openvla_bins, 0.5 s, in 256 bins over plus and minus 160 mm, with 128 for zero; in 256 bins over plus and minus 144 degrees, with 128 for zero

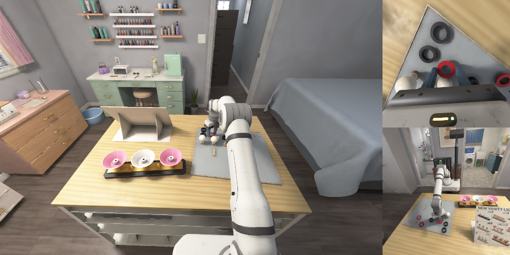R 143 42 986, 0 78 63, 85 -33 41, 46. Base. Camera 1514, 0 -78 -63

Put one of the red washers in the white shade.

80 97 74 128 131 130 100 128 128 128
